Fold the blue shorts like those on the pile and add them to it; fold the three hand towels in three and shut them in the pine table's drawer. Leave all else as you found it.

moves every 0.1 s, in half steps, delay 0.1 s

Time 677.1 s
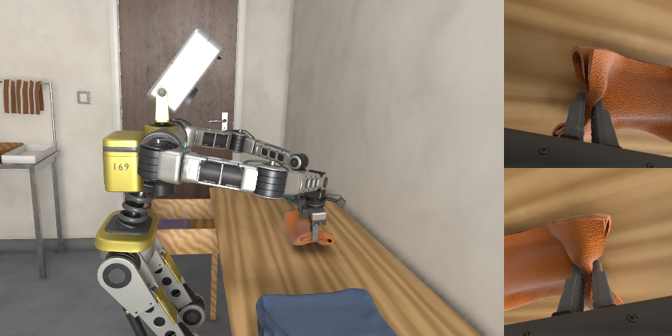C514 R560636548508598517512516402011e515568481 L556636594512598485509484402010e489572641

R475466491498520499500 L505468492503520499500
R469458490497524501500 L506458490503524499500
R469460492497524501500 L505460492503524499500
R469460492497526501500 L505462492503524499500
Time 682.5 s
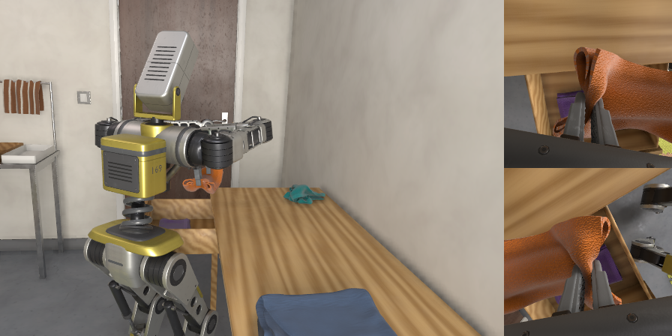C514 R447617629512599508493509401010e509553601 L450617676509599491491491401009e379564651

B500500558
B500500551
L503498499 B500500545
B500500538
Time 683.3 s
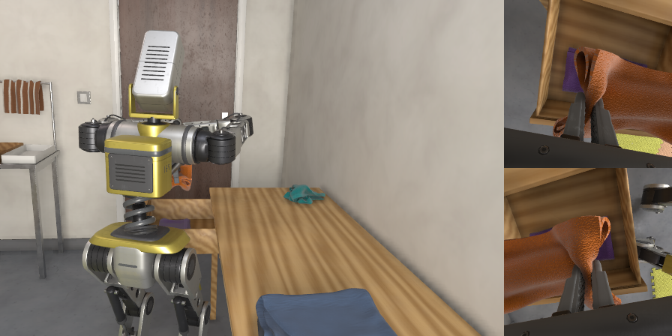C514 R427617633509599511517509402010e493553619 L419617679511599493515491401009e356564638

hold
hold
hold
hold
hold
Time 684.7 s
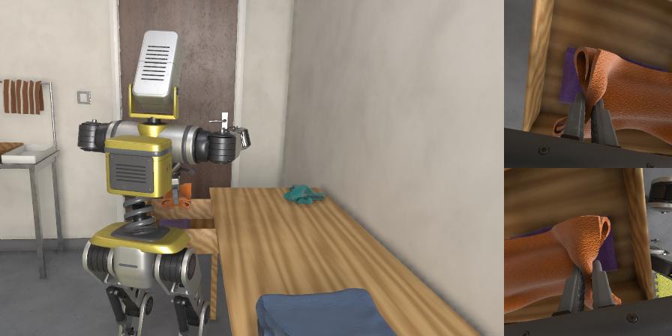C514 R427645633510599510516509402010e490568620 L420645679512599493514491401009e359578637

R500564500 L500564500
R500552500499500502500 L499554502
R498546499497500501500 L499546502502498501500
R498546499 L500546500
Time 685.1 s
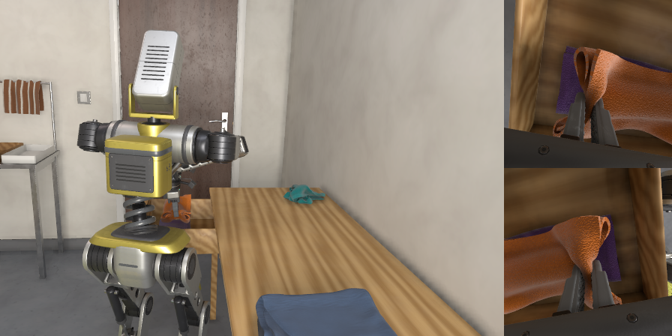C514 R427658633509599509516508402010e488576619 L420659679511599493514492401009e362584636

R500548500 L500546500503500499500
R500546500 L497546501503500499500
R492536497 L493536500
R485526498 L487526499502498501500
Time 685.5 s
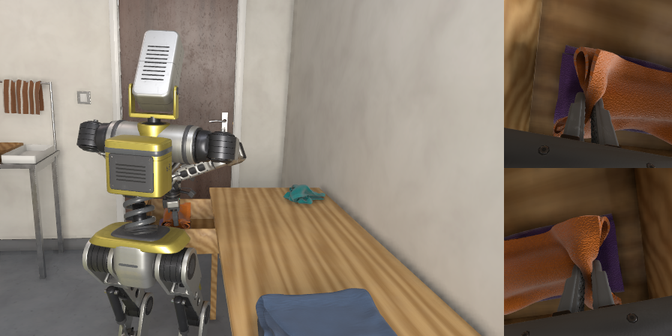C514 R426667633509599509516508402010e486581618 L419667678512599494514493401009e364588634

R482522498 L482520498
R482520498 L482522498
R483522496498498499500 L482522498
R485522498 L485522498
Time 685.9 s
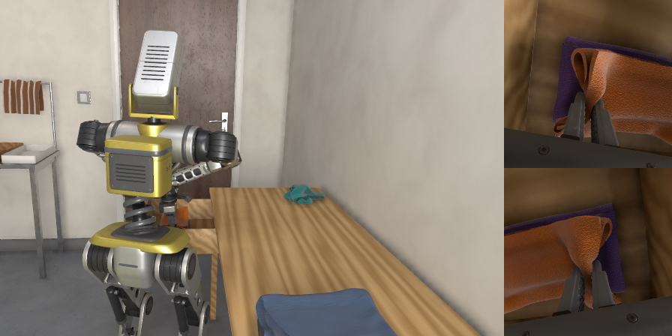C514 R423672632510599509516507402010e481585617 L415672678511599495514493401009e362591633

R492520497 L491520499
R498518499499500502500 L497518501
R500516500 L502516501
R500516500497498501500 L502518501503498499500
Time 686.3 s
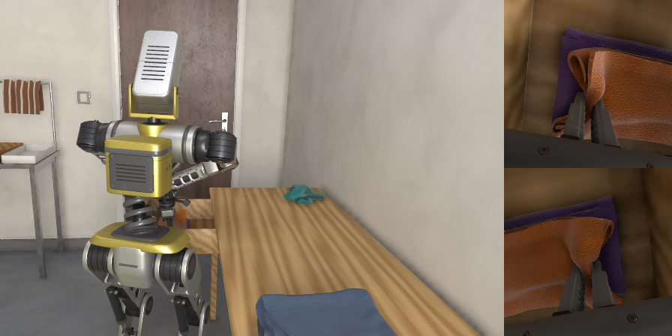C514 R422676632509599508515507401010e479587616 L414676678511599495514493401009e363593632

R500518500 L500518500504498500500
R500516500498500499500 L500516500
R500510500 L500510500
hold
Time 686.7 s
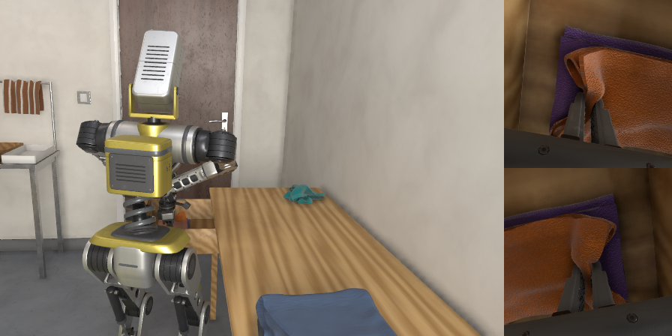C514 R422679632510599507516506401010e478589615 L415679678511599496515495401009e364594632

hold
R501500498
L501500503
R506502499 L505502503
R510502499497500501525 L511502505500502500527
R509500496 L507500507
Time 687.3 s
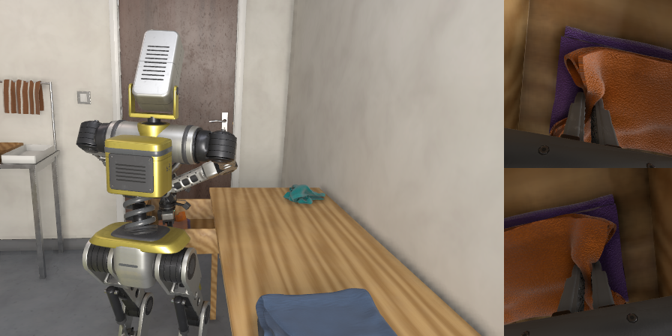C514 R422679632510599507516506401012e479589615 L415679678511599496515494401009e366594632

R504498493498500499540 L502498511502500501540
R501496487498500499540 L499496513504498500540
R502494485497500501520 L498494515504498500540
R504486490 L498488511503500499540e496486507
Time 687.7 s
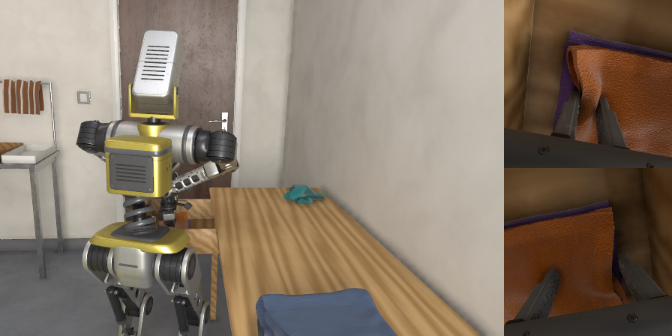C514 R423678629509599505516504401085e481589615 L415678681511599498515496401049e367594632

R500478496498500499500 L500478504500500500535
R498474499 L499474502
R498474499 L499474502
R501474498 L499474502
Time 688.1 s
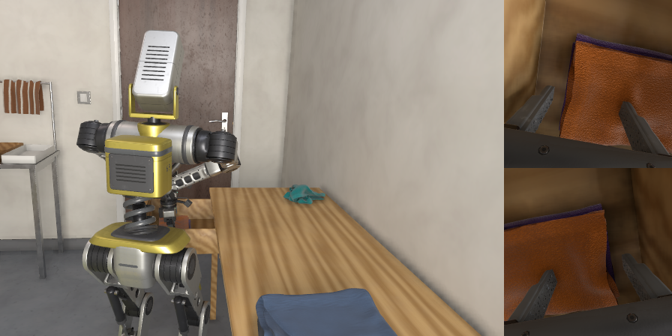C514 R423674629510599505516503401085e482586616 L415674682511599498515496401084e365591633

R501472498 L502472501
R501474498 L502472501
R498472499 L496472502
R488460497499500502500 L486462500502500501500
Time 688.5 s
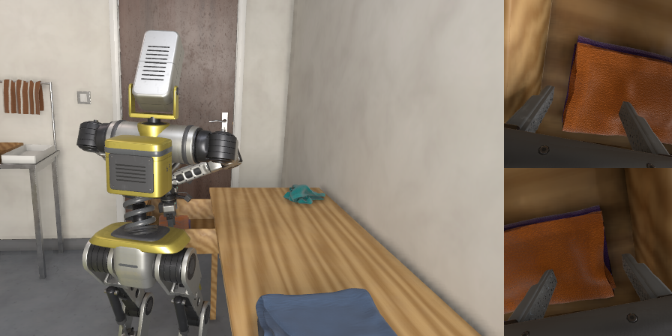C514 R424668628510599505516503401085e483583618 L415668682511599498515496401084e362588634

R476448497500500504500 L476448497501500503500
R470444495 L470444495500500504500
R470444495499500502500 L471442498
R468442494500500504500 L469444497498500503500
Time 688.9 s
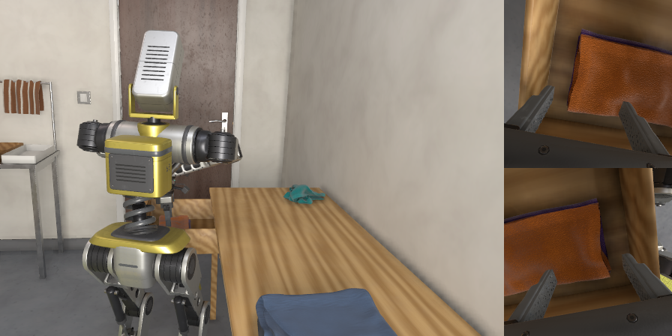C514 R419657628508600504516503401085e482577619 L410657681509600499515497401084e354582635

R468442494500500504500 L469442497498500503500e467466500
R470444495498500503500 L472442496500500504500e469466500
R470444495500500504500 L469444497500500504500e472468499
R470442495 L470444495498500503500e472470496
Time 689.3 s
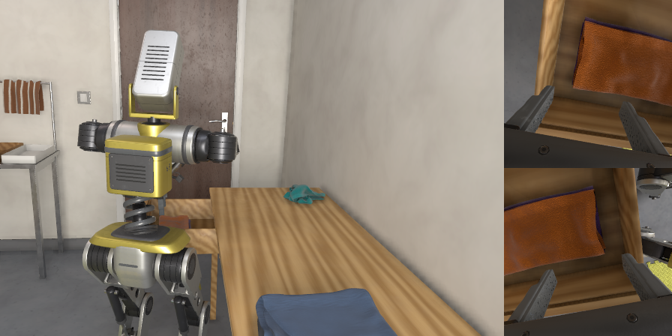C514 R412644626505600504515503401085e479572620 L404644681506600498515497401084e347575635

R473446494499500502500 L473446497498500503500e476472497
R485468498499500502500 L482468498
L494490498
R500500500
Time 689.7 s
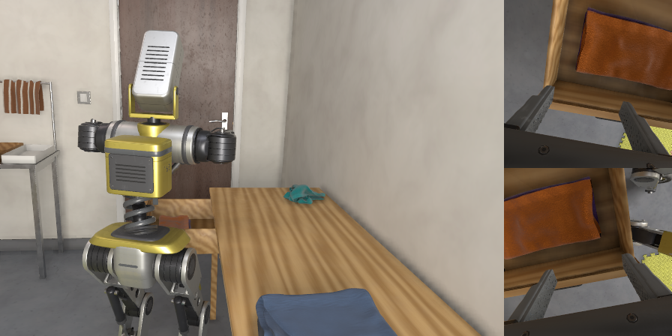C514 R408635625503600503515503401085e477568621 L399636680504600497515497401084e343571634

hold
R503498502500500500485 L500498500500500500476
R534484510498496499500 L504484498
R566468519499492497500 L506468494503500499500
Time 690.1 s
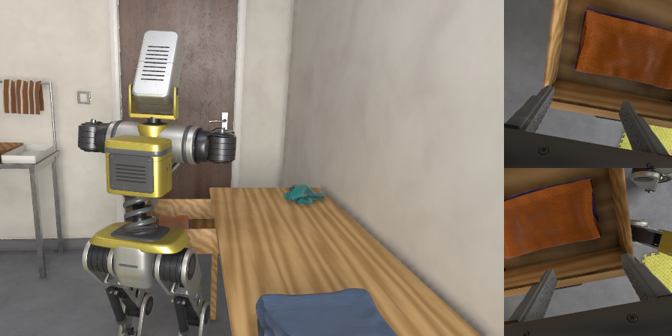C514 R408635626503600503516503401070e480567621 L399635680504600497515496401062e343570634

R580460523499492497500 L508460491504500498500
R580460523499492497500 L508460491
R580460523498490496500 L507460493501500498500
R580460523498490496500 L507460493504500498500
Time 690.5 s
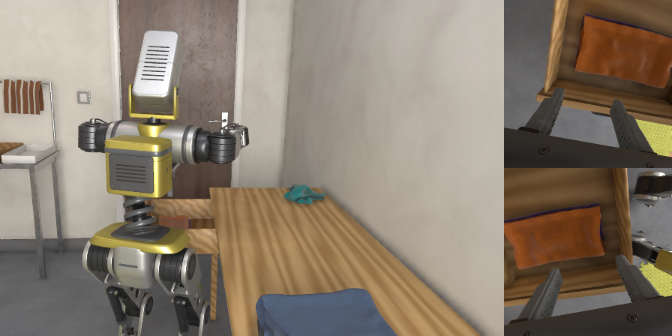C514 R425626631505600503522502403070e496561619 L401627678505600499515498401060e341567634

R580460523498492496500 L505460492
R582460524498492496500 L505460492501500498485
R585468526499490497500 L507468493501500498500
R590478529501486498500 L505476492501500498500
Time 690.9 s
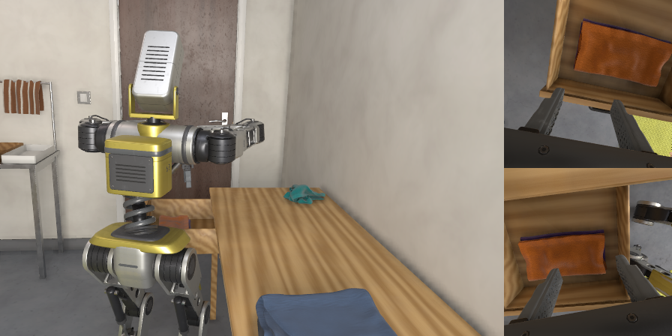C514 R443618636507600502529500404070e511556614 L402618676507600501515500401045e340564634

R592482530501486498500 L503482492499500497500
R592480530501486498500 L503482492499500497500e492486497
R592480530499486497500e554482461 L504480493500500496500
R592480530499486497500 L505480492
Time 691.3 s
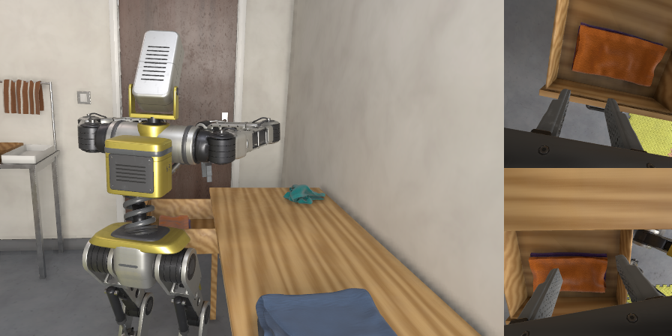C514 R463614643507600504539501408070e524554606 L403614675509600501515500401045e338561633

R591480532502486497500 L503480492
R592482530502486497500 L503482492501500498500
R592482530501488498500 L504480493500500496500
R591480532501486498500 L503480492
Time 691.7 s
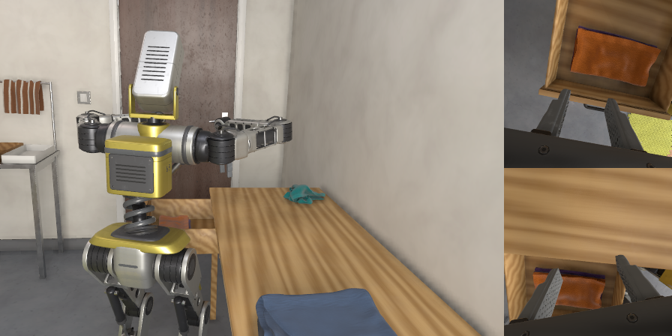C514 R483609649508600505548501412070e533553597 L404609673511599502515501401045e337560632

R591480532501486498500 L503482492499500497500
R592480530502486497500 L504482493
R592480530502486497500 L504480493501500498500
R592480530501486498500 L504480490499500497500
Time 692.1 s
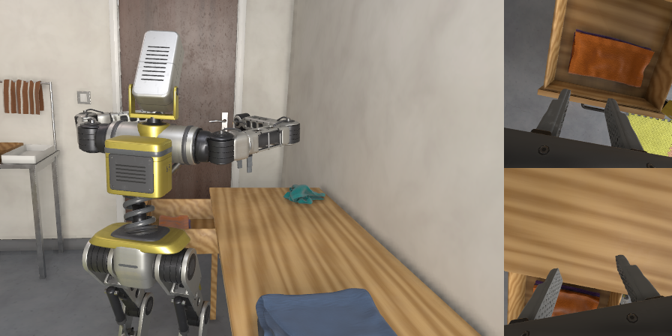C514 R503605656509599507557501418070e538553591 L404605671513599502515500401045e337559632

R592482530501486498500 L503480492500500496500
R591482532499486497500 L504480493
R592480530500486496500 L504480493501500498500
R590480529502486497500 L503482492499500497500
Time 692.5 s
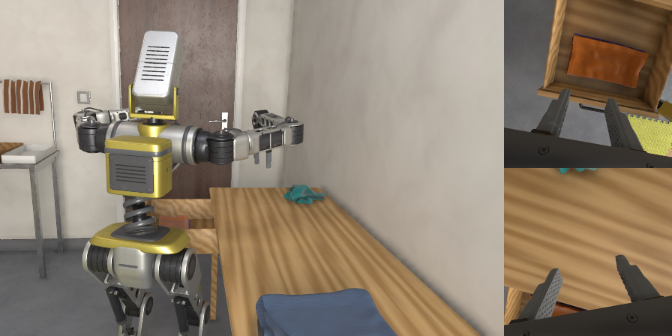C514 R523601663509599508565500424070e539552590 L405601670515599503515500401045e336557632

R592480530502486497500 L503482492499500497500
R585482530501486498500 L503482492499500497500
R552488519 L502488497
R517496506
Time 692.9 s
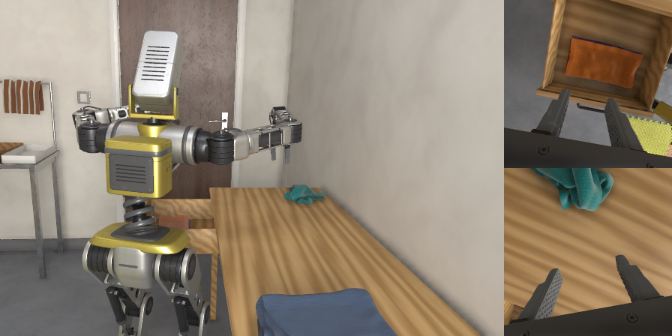C514 R542597669509599510572500431070e537551593 L406597668517599502515500401045e335556631

L500500500
hold
hold
hold
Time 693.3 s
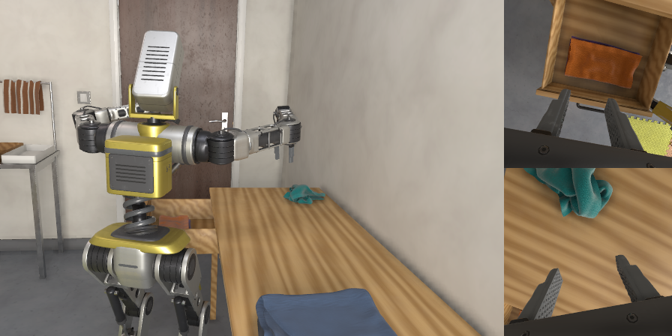C514 R542597670509599510572500431070e537551593 L406597668517599502515500401045e335556631

R499524513508504491466
R499548528515510481500e502508497
R500558533518512476500e500514504
R500556533519512477500e497518508
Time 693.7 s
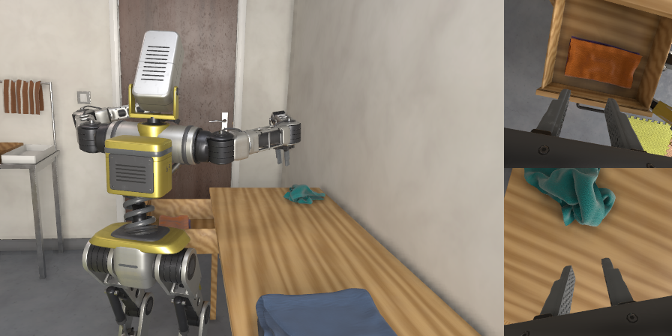C514 R542605674522596517568498427036e537553593 L406597668517599502515500401045e335556631

R500558531518510479500
R500556531518510479500
R500554531519512477500
R500554531518512476500
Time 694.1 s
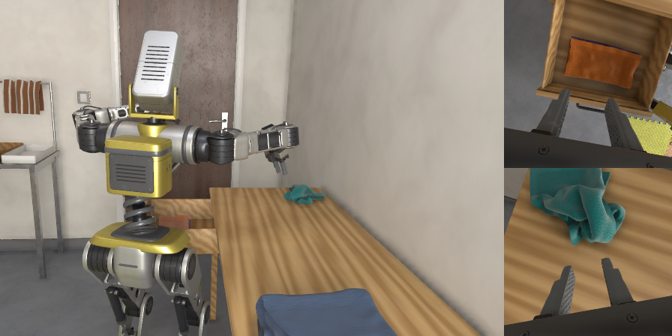C514 R542617681539588528561498421036e535558596 L406597668517599502515500401045e335556631

R498554529517512477500
R500554531518512479500
R501554529519512477500
R500550526518510479500
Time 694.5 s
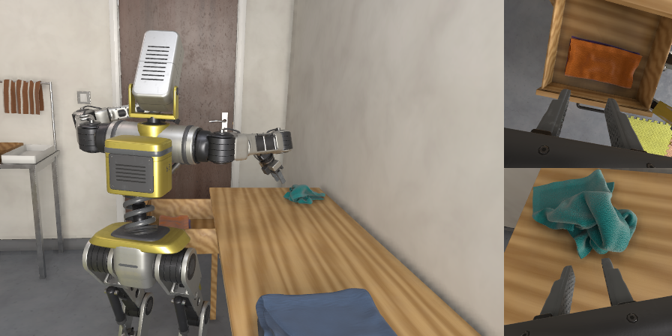C514 R542629688556575535554499416036e529565602 L406597668517599502515500401045e335556631

R499530516510506488500
hold
R500498500
hold
R502502501
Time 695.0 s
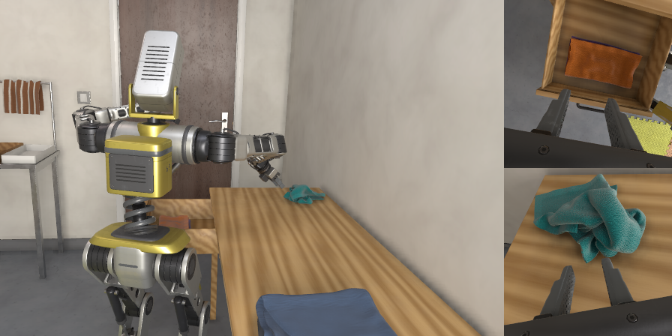C514 R542633690561571536551500414036e526568604 L406597668517599502515500401045e335556631

R512518508
R520536513
R525544516
R525540516
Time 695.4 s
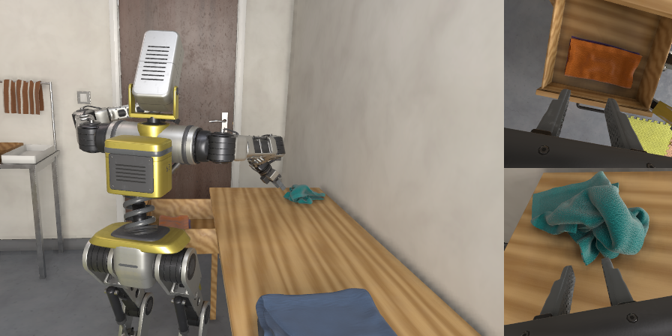C514 R545638692561571536551500414036e522572606 L406597668517599502515500401045e335556631

R520532513
R515524510
R515520510
R515518510
